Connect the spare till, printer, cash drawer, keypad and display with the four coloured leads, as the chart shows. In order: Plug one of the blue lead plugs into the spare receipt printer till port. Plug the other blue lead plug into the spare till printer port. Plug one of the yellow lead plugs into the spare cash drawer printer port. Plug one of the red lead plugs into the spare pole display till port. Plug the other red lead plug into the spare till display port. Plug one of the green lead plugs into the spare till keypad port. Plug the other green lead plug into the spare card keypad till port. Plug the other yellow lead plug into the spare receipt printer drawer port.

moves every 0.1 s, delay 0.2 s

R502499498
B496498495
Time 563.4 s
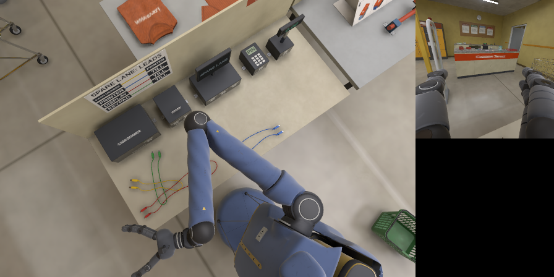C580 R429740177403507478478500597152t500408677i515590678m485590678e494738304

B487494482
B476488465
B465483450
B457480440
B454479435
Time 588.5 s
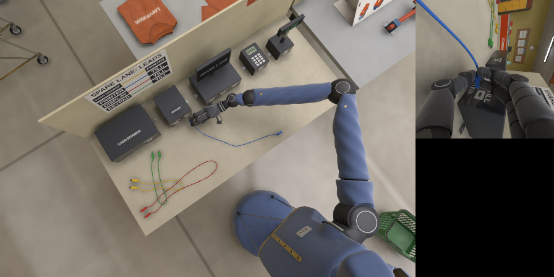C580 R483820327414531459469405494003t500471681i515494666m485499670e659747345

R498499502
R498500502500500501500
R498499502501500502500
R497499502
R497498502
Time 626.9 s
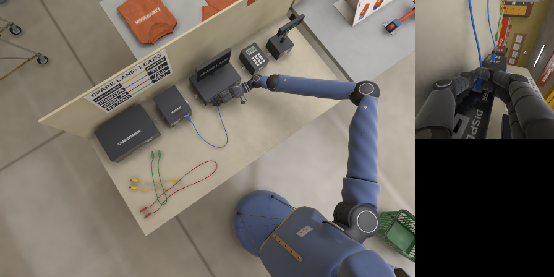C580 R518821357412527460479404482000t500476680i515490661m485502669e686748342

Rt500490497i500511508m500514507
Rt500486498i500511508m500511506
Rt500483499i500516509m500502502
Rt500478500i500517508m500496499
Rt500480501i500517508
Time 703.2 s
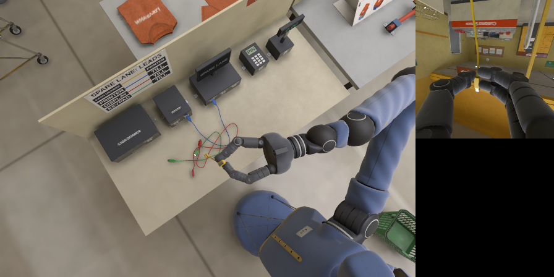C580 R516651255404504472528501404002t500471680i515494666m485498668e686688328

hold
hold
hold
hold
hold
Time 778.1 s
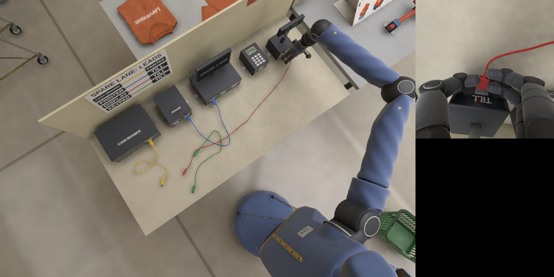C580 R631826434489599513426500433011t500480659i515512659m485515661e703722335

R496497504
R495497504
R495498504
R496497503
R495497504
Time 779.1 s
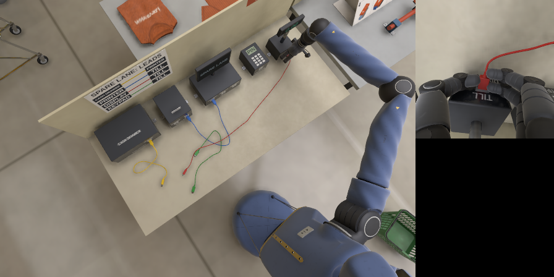C580 R630826435489599513425500433011t500480658i515512659m485515661e702722336

hold
hold
R498497498
R499497497
hold
hold
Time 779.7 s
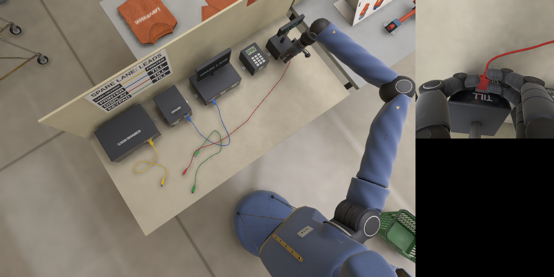C580 R630826435489599513425500433011t500480658i515512659m485515661e702722336

Rt500515492i500490495m500487493
Rt500505496i500501498m500498496
Rt500493501i500513500m500511499
Rt500489500i500513500m500513499
Rt500487501i500517501m500515500
Rt500492500i500510501m500508500
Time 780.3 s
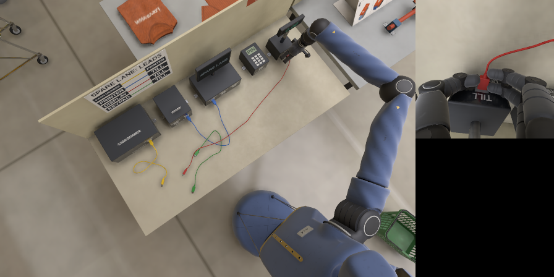C580 R630826435489599513425500433014t500479658i515515659m485517660e702722336

Rt500497501
Rt500501500i500501500
hold
hold
hold
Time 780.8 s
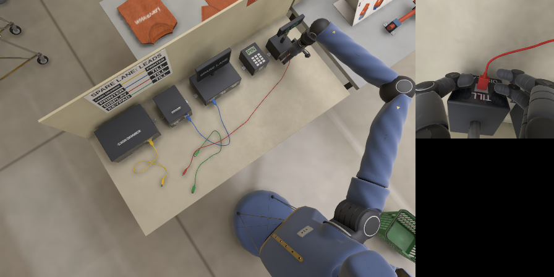C580 R630826435489599513426500433040t500467659i515530660m485530660e702722336

hold
R501487497
R501475495
R496469487
R490469478
R480475466e506492496
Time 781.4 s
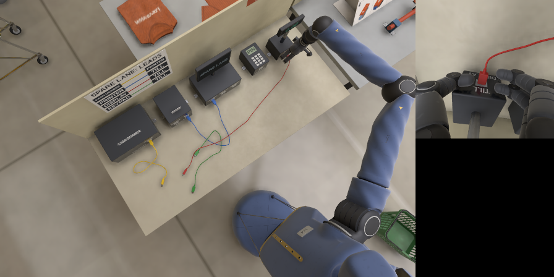C580 R630819434489599513426500433039t500469659i515530660m485530660e704721335

R473484456e505494497
R472490456e503496498
R476493462
R483495472
R489496481
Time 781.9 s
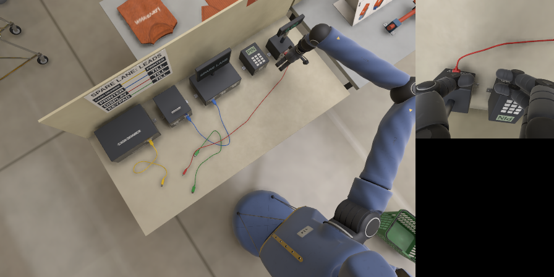C580 R618810415489598514426501433039t500469659i515530660m485530660e709717332

R494497490
hold
hold
hold
Rt500497503i500502503m500502503
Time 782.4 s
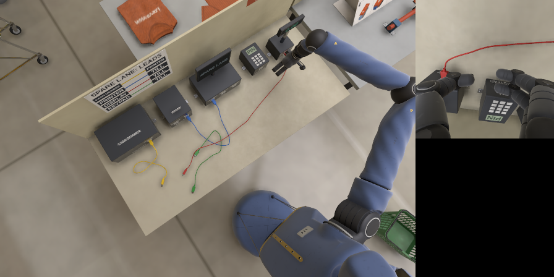C580 R613809408489599513426500433039t500469659i515530660m485530660e709716332

Rt500486512i500515513m500515513
Rt500466519i500537519m500537519
Rt500452515i500546515m500546515
Rt500459506i500539506m500539506
Rt500477500i500521500
Rt500487498i500513498m500513498
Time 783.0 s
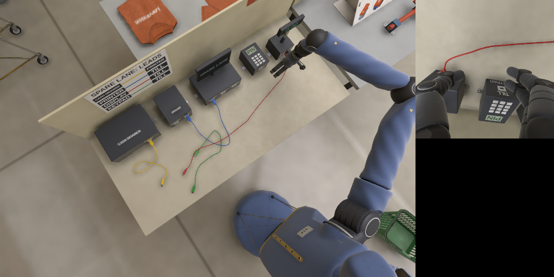C580 R613809408489599513426500433106t500436678i515565679m485564679e709716332

hold
hold
hold
R490498487500498500500t500508500i500491500m500491500
R479499474501496499500t500512500i500488500m500488500
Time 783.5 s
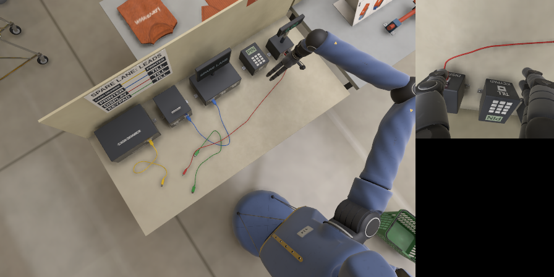C580 R613809408489599513426500433152t500408677i515590678m485590678e709716332

R471500464502493498500t500511500i500489500m500488500e490497503
R466500458501490499500t500509499i500489499m500489499e487494503
R461500453501488499500t500507500i500489500m500489500e483494504
R459501451502486498500t500506500i500489500m500488500e480494505
R459501451502485498500t500506500i500488500m500487500e476494506
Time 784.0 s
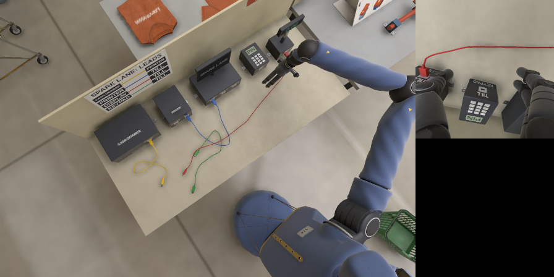C580 R601810395489599513433503426132t500421677i515576678m485575678e706714333

R459501450502484498500t500507499i500488500m500488500e476492505
R459502450502482498500t500508499i500488500m500488500e472492505
R459501450503481498500t500508500i500488500m500488500e470493505
R459501450503481499500t500509500i500488500m500488500e469492504
R459501450503480499500t500509500i500488500m500488500e467493504
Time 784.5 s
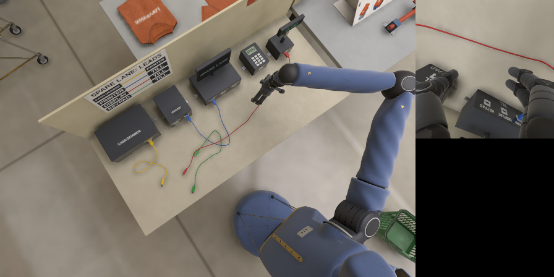C580 R579811369490598515457510410102t500433677i515558678m485557678e692709336

R460501451503480499500t500510500i500488500m500488500e465493503
R459501451504479500500t500510500i500488500m500488500e465493502
R460501450504479500500t500510500i500488500m500488500e463493501
R460501450504479500500t500512500i500488500m500488500e461494500
R459501450504479501500t500512500i500488500m500488500e460494498
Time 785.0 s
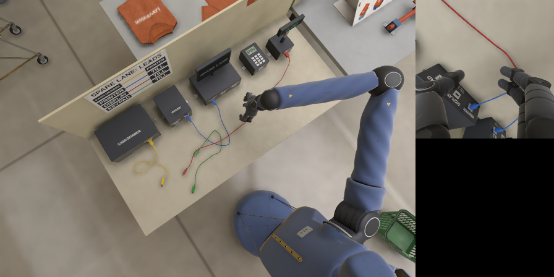C580 R556812343486597518494518402070t500446677i515540678m485539678e672703337

R459501450504479501500t500512500i500488500m500488500e461497498
R460501450504479502500t500512500i500488500m500489500e460497496
R460502451503479502500t500512500i500494500m500495500e461497495
R460501451503480502500t500512500i500495500m500496500e460499494
R460501451503480502500t500512500e459501493
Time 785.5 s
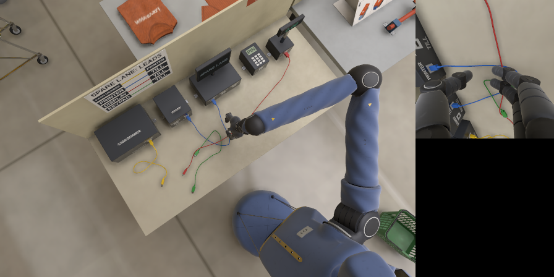C580 R533814316478596520532526409035t500464677i515522678m485521678e648698336

R460501451503481503500t500502499i500496499m500496499e459501491
R459501451503482503500t500509496i500491497m500491497e459502490
R460502451503483503500t500502500i500499500m500499500e458504489
R460502451502484503500t500509498i500495498m500496498e458505487
R460501451502485503500t500512496i500492497m500493497e459505486
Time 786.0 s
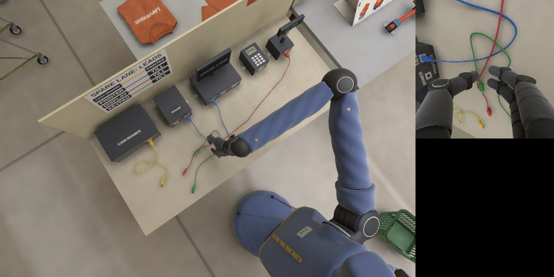C580 R511815290469594516561533428015t500477675i515515677m485515677e622696330

R460504451501486503500t500498501i500503501m500503501e458507484
R464510458501489503500t500495503i500507502m500506502
R471516466501492503500m500508503
R484519480500495502500i500504501
R494517491500497501500
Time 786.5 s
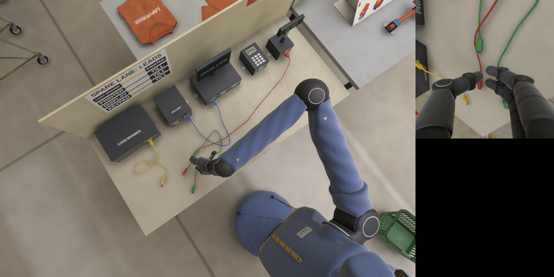C580 R489819265462592510576538448008t500483675i515514677m485514677e598698321

R499509498
hold
hold
R500499499
hold
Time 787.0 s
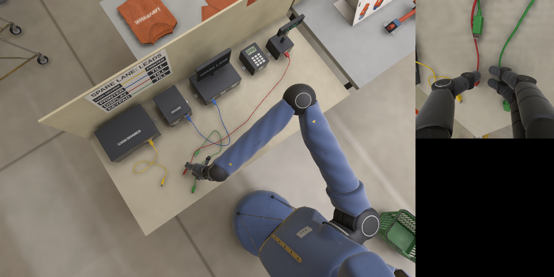C580 R484826260460591508579539452014t500481677i515517678m485517678e591704319

R500500500
R500500500
hold
hold
Rt500487500i500489497m500489497
Rt500484500i500482492m500482492
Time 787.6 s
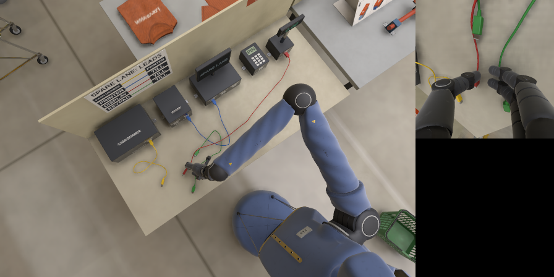C580 R484826260460591508578539452014t500481677i515517678m485517678e592704320

Rt500484500i500482492m500483492
Rt500483500i500488493m500488493
Ri500494496m500494496
Ri500497497m500496497
Rm500498498
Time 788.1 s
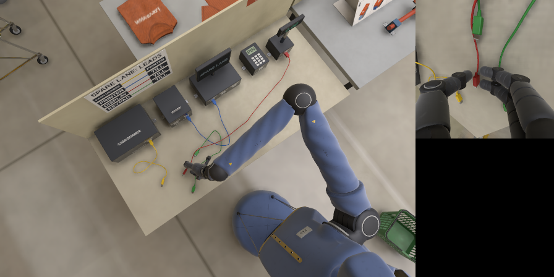C580 R484826260460591508578539452017t500459677i515498669m485499669e592704320

hold
hold
R497501495
R494503492e492503496
R493504491e491503495
R494504493e493504497
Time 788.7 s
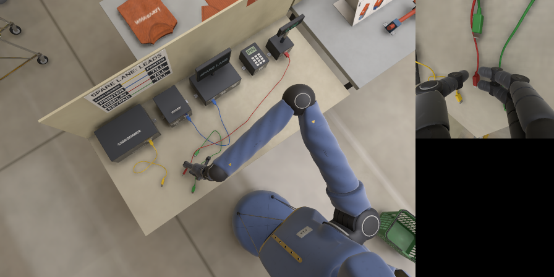C580 R483827259460591508579539452019t500454677i515496667m485496667e591705319

R495504495
R496503495
R497503496
R497503498
R497505499
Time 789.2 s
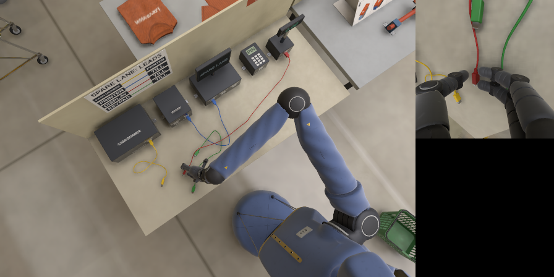C580 R480829256460591508578539452019t500454677i515496667m485496667e586706317

R497506500
R498505500
R498504500
R499503499
hold
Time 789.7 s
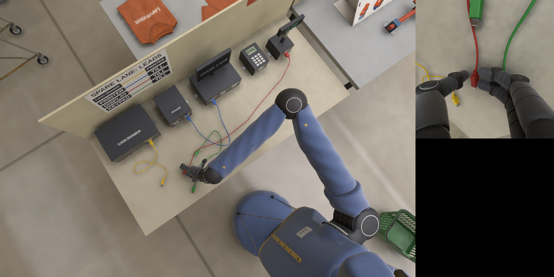C580 R479832257460591508579539452019t500454677i515496667m485496667e585708317

R500501499i500502501
Ri500503503
Ri500504504
Ri500505504
Rt500512500i500504502
Rt500515502i500502500
Rt500515502i500497495
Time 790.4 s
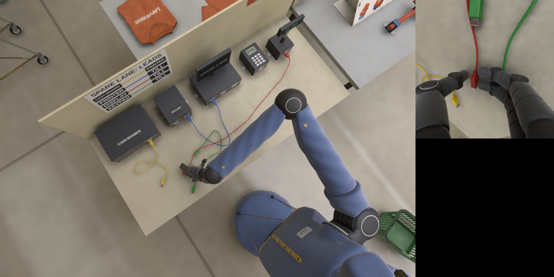C580 R478833257460591508579539452019t500454677i515495668m485496667e584709317

Rt500515500i500496494
Rt500517499i500495494
Rt500519497i500494494
Rt500521496i500492494
Rt500520495i500489493m500495499
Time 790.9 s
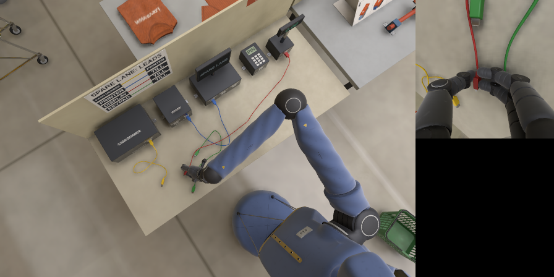C580 R478833257460591508578539452004t500470680i515495664m485498668e584709317

Ri500487492m500493497
Ri500488493m500490496
hold
hold
R498494505500501499500
R495487511
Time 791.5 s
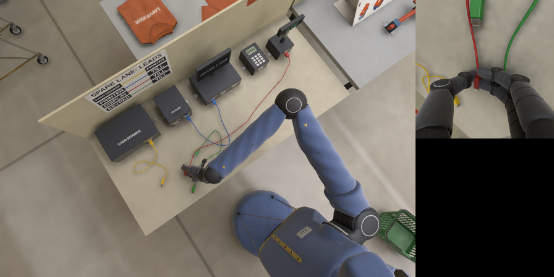C580 R478833257459591508578540452003t500471680i515495665m485498669e585709317

R493478516499503498500
R493471519498505496500e507484499
R500463521497508494500e510477498
R510456521496510493500e516475500
R523452517495512491500e522474502
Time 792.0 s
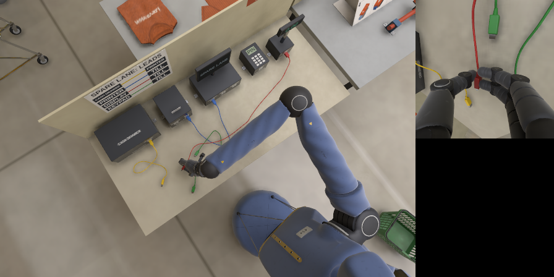C580 R476823265464593508577535446002t500472680i515495665m485499669e588704317

R534452513494513490500e525474503
R538453510493515490500e528476504
R540455509492516490500e529480505
R542457508490517489500e531484507
R543458508489517489500
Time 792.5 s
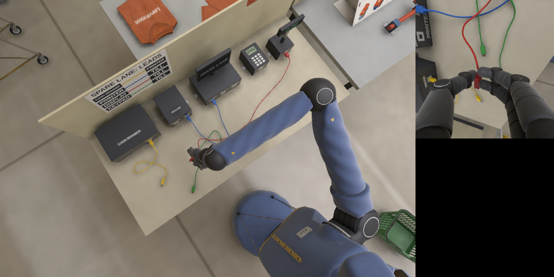C580 R492798273480598504565516426002t500472680i515495665m485499669e601689318

R545461508488518490500e539487509
R546465508487518491500e545479505
R549466508486519492500e554474502
R551466507485520492500e559488508
R553468507484520493500e564508517
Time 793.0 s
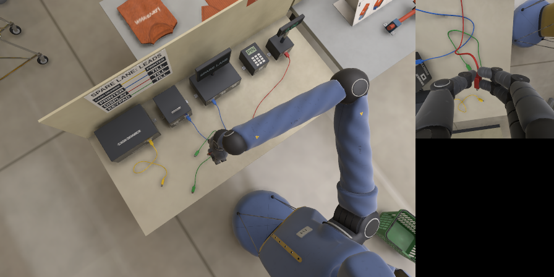C580 R516777278493599486537489408002t500472680i515495665m485499669e623680322

R553471509483520495500e570519520
R552474509483519497500e573521516
R549477509484518498500e572524512
R543486516485517499500e569534512
R535501529484518500500e566545512
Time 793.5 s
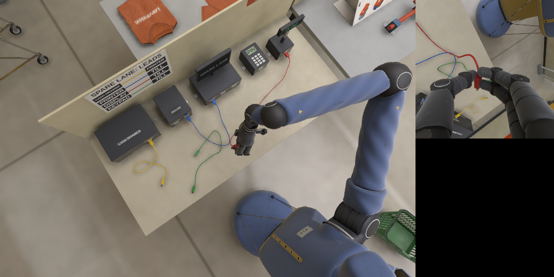C580 R545761282490591460501460408002t500472680i515495665m485499669e660682329

R525515541483519501500e560551510
R513527547483519503500
R503534547484519505500
R496538546485520506500
R492539544487520507500
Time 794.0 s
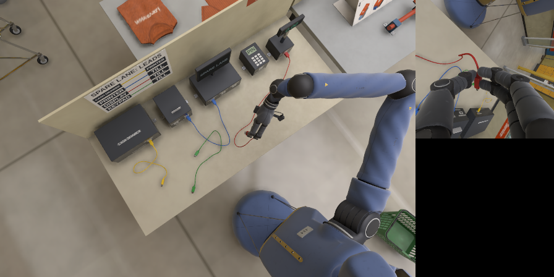C580 R558767301470576442474435429002t500472680i515495665m485499669e694705334

R489540543488519508500e532545499
R488540543489519509500e528543497
R488540543490519510500e524541495
R488540542491518511500e521538495
R487540542492517511500e513534496
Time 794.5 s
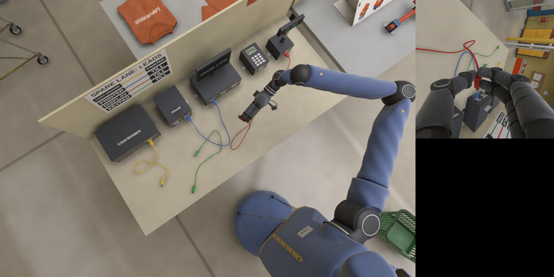C580 R552789326441555441464417458002t500472680i515495665m485499669e710730334

R486540542493516510500
R484539542494515510500
R483535539495513509500
R483528533496511508500
R485521525498509506500
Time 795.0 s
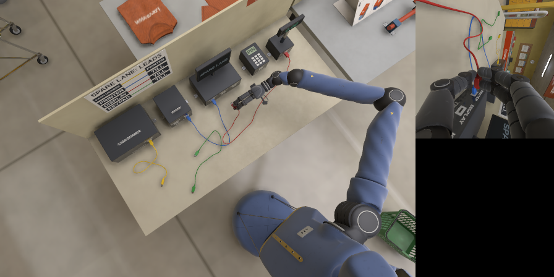C580 R545810350419535454471407480002t500472680i515495665m485499669e714747334

R488513516499506504500e491512502
R491506509
R493503504500502501500
R496501502
R498499500
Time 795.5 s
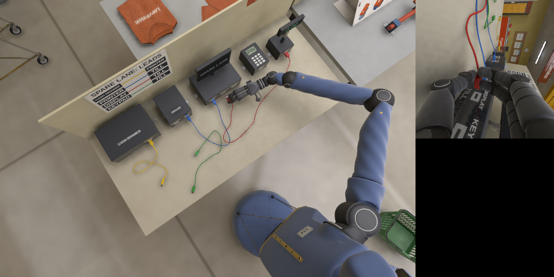C580 R539819362412528461476404486002t500472680i515495665m485499669e708755336

hold
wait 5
R500498499
R499498501
R498499503
R497500503501500501500
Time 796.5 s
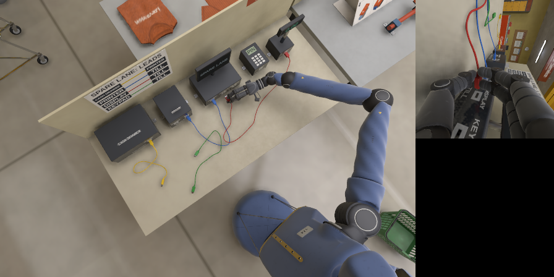C580 R538820362412528462476404486002t500472680i515495665m485499670e707756336

R497500502
R497499502
R498498502
R498499502500500501500
R498499502
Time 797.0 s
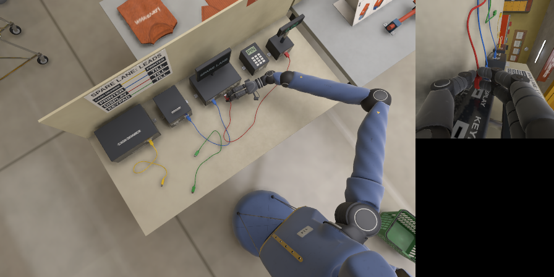C580 R537820365411527462477404486002t500472680i515495665m485499670e705757337

R498499502
R498498502
R498498502
R498498502
R498498502
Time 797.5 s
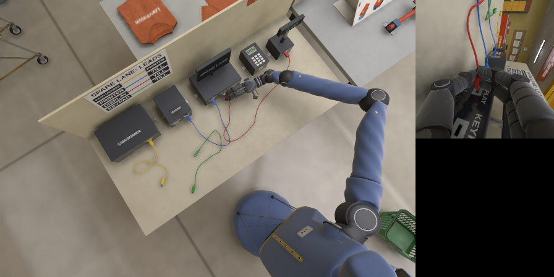C580 R536821366411526462478404486002t500472680i515495665m485499670e704758337

R498498501
R498498502
R497498502
R500498499
hold
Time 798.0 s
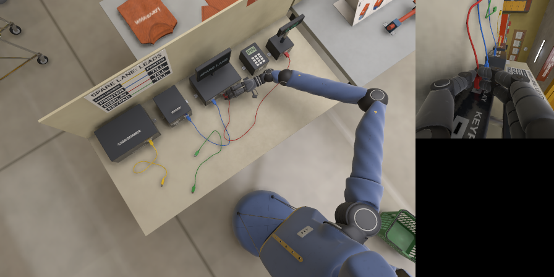C580 R535821368411526462478404486002t500472680i515495665m485498669e703758337

hold
R500498498
hold
hold
hold
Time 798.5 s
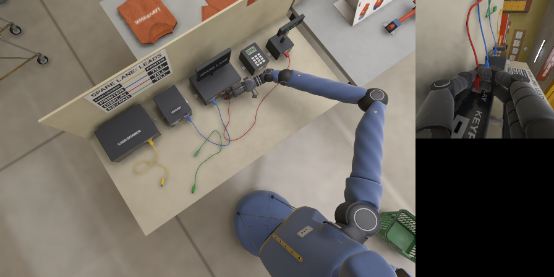C580 R535821368411526462478404486002t500472680i515495665m485498670e703758337

R499498499
R498498501
R497498502499500500500
R496498504
R496498505500500500500
R496498505
R495498505
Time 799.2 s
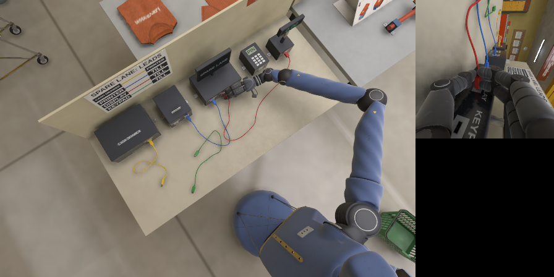C580 R534821368411526462477403487002t500472680i515495665m485499669e702758338

R496498504
R497498504i500496498m500497497
R496498505i500494496m500495495
R495498506i500492494m500494494
R495497506i500489492m500490493
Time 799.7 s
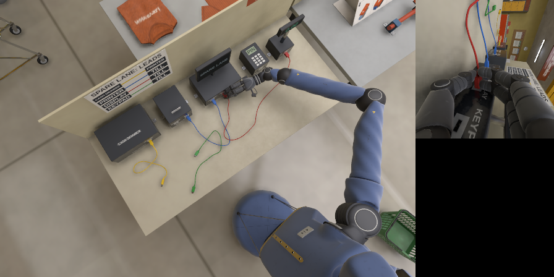C580 R534821369412526461477404487003t500472680i515496666m485499669e700759338

R500498498501500500500i500486490m500487492
R501498498m500486492
hold
Ri500496499m500496500
Ri500493497m500494499
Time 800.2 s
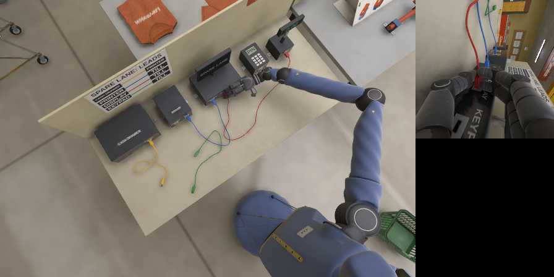C580 R533821370412527461476404487002t500472680i515496665m485499667e700758338

Ri500491496m500491499
R500497498i500488494m500489497
Ri500487493m500488495
R500498497i500486491m500487492
hold
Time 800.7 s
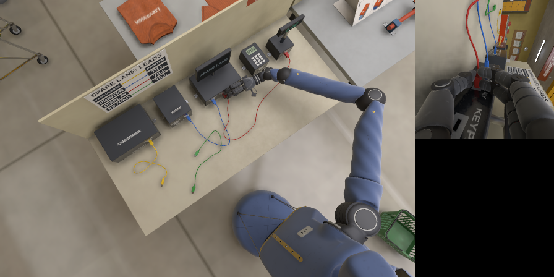C580 R534820370412527461477404487002t500472681i515495666m485498670e700758338

hold
hold
Rt500485499i500510507m500508506
Rt500488498i500513508m500510507
Rt500489497i500515509m500512507
R500499499t500491498i500508506m500508504
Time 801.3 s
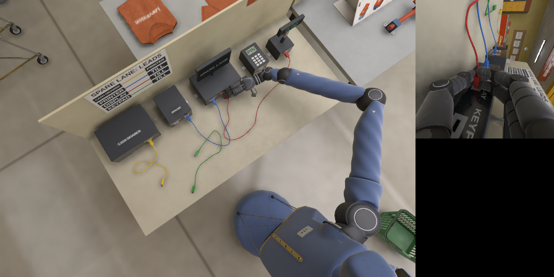C580 R534820369412527461477404487009t500466680i515496667m485499671e701758338

Rt500490498i500501502m500499500
Rt500489499i500497500m500496498
Rt500491501
Rt500495502
Rt500500503
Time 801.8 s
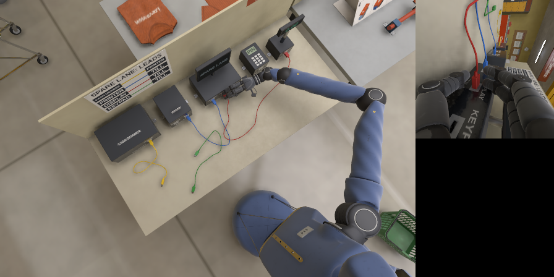C580 R533819369412527461476404486027t500455678i515505674m485505675e700758338

Rt500506503m500499500
Rt500510501
Rt500512499
R500498498500501501500t500510496
R501497498503501497500t500503496
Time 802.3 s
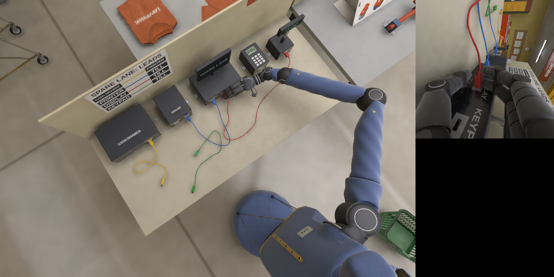C580 R534821369412527461476404487021t500461681i515504674m485504674e701758338

R502496499507500491500t500498498
R502495500510500485500t500496499e493477503
R503495499513500481500t500498499e490476504
R505493499515500478500t500500499e485474504
R506490499515500477500e479470505
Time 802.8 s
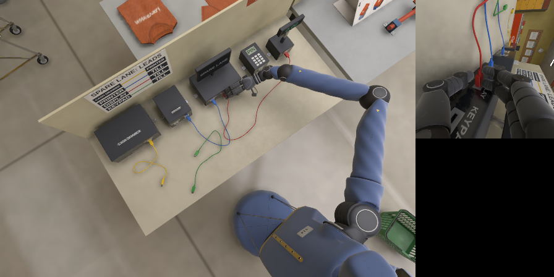C580 R535820370417544466462410477017t500465678i515504674m485503674e700752338

R507481497511499483500t500501500
R507473493506498490500t500501500
R507467486504492492500
R502464479504484492500
R489473469505477491500
